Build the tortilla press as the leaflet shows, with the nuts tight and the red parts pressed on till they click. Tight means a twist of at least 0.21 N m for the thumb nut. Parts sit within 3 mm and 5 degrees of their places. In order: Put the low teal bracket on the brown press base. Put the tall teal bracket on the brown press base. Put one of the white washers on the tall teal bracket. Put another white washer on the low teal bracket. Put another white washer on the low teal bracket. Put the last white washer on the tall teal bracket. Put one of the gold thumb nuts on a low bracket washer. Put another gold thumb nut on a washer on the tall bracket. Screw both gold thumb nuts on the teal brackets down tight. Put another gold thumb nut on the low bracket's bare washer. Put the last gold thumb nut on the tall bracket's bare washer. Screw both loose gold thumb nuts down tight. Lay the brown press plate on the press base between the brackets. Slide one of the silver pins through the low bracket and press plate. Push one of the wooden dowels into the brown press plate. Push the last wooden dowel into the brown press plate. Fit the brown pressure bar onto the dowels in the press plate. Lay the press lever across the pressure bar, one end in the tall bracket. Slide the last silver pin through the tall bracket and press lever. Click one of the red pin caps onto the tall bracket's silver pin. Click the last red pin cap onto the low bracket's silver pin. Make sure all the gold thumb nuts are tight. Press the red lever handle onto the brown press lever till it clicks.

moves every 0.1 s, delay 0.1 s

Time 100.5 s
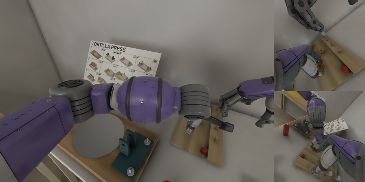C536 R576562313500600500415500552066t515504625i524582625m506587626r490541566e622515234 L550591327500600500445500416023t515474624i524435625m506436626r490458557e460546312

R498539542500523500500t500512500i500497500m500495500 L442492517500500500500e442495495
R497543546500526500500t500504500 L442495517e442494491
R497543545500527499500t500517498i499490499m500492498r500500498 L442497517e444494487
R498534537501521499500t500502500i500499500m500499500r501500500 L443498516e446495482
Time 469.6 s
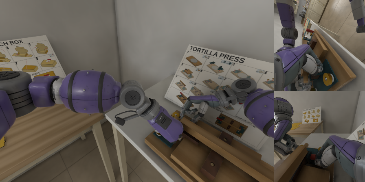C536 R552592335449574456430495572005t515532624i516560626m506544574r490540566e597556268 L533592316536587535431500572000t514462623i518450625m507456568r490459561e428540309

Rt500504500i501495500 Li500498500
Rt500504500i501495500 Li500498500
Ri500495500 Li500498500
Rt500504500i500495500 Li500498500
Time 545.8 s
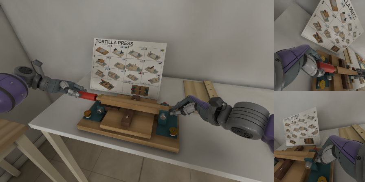C536 R537582337426564519525500597000t515539625i517552626m506543575r490540566e616545248 L439582364587529460478450416025t515474624i524434625m506434626r490457556e402552289

Rt500505498i501494498m500500497r500500497 L505502499
R499500500t501510497i502489497m500500497 L506500499
Rt502516494i503484494m500500497r500500497 L504499499
Rt502518493i503482492m500500497r500500497 L502500499
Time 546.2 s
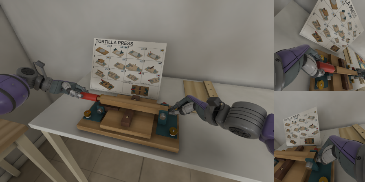C536 R536582338426564519525500597000t515540624i517551625m506543572r490540563e616545249 L442583363587529460478450416025t515474624i524434625m506434626r490457556e401553288

Rt501512496i502490496m500500497
Rt502513496i502490496m501500497r500500497
Rt502519493i502483493m501500497r500501497
Rt501511497i501490497m500500497
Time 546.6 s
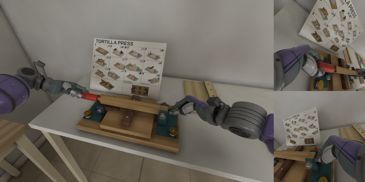C536 R536582338426564519525500597000t515541624i518550625m506543568r490540560e615545249 L442583363587529460478450416025t515474624i524434625m506434626r490457556e401553288

Rt501504499i500496499m500500497r500501497
Rt500501499i499501500m500501500r500501500 L499500501
Rt501501499i500502500m500500504r500500504
Rt501502499m500500506r500499506
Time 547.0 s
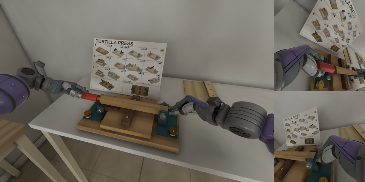C536 R536582338426564519525500597000t514539625i517550625m507544566r490542558e616545249 L442583363587529460478450416025t515474624i524434625m506434626r490457556e401553288

Rt501504499i500501500m500500506r500499505
hold
Ri500501500r500500502
hold
hold
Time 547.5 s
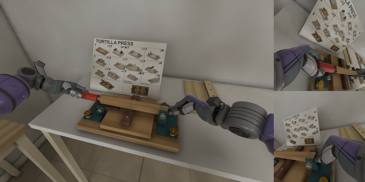C536 R536582338426564519525500597000t514539625i518550625m507544573r490541565e616545249 L442583363587529460478450416025t515474624i524434625m506434626r490457556e401553288

Rm500500501
Rt500503499
hold
L500500499t502476492i498513496m500513495
L503500498t504463484i497520493m499519491r500500501
L505500496500499500500t505458479i497522491m499522489
L506500495i497523491m499523489
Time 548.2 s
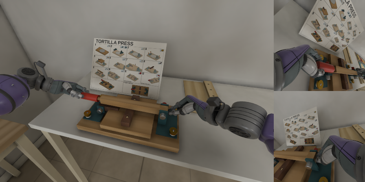C536 R536582338426564519525500597000t514538625i518550625m507544573r490541565e616545249 L443583363587529460478450416024t515473624i523434625m506434625r490457556e401553287

L506500495r500500499
L506500496t505459480
L504500498500499500500
R499500500 L502500499
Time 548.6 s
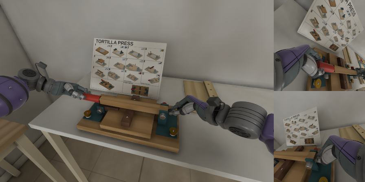C536 R536582338426564519525500597000t514538625i518550625m507544573r490541565e616545249 L445583361587529461479450416023t515472624i524434625m507434625r490457556e398553285

hold
hold
hold
R498500500 L503500499e498497500
R496500501 L506500498
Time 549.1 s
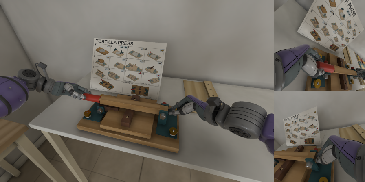C536 R536582338426564519525500597000t514538625i518549625m507544573r490541565e616545249 L445583361588529462480450416023t515472624i524434625m507434625r490457556e398553284

R495500501 L507500498
R494499501 L509501497
R492500501t501506498i501500500 L511501497
R490500501t502509497i501497499m500500499r500500499 L512501497
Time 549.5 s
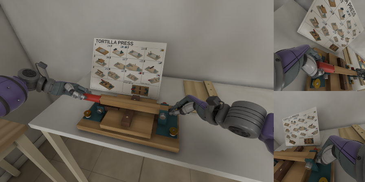C536 R536582338426565520526500596000t514538625i517549625m507544573r490541565e615545249 L446583360588529462481450416023t514472624i524435625m507434625r490457556e397552283

R489500501t502512496i501495498m500500497r500500498 L513501497
R488499501t502514496i501493497r500500497 L514501496
Rm500500497r500500497
Ri501495498m500500497r500500497
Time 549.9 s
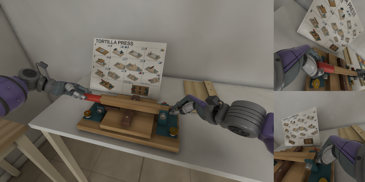C536 R536582338427565520527500596000t513538625i517547624m507544571r490541562e615545249 L447582360588530463481450416023t513473624i523435625m507434625r490457556e397552283

Rt502510498i500498500r500501498
Rt502509498i500499500m499500500r500500501
R488500500t502507499i500501501m500500502r500500502
R491500500t503510498i501496499m500500503r500499503 L510501498
R494500499t502504499i500502501m500500503 L507501499
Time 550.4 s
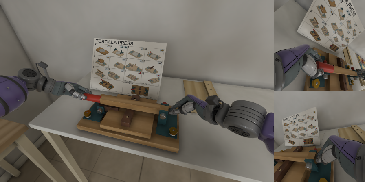C536 R536582338427565520527500596000t513538625i517548625m506544569r490541562e615545249 L446582360588530463482449416023t513473624i523435625m507434625r490457556e397552283

R496500499t502504499m500500503r500500502 L503502499
R497501499t502512496i501492497m500500501 L500501499
R499501500t503520492i503484493m500500497r500501498 L499501500
R500501500t503520493i503483493 L498501501
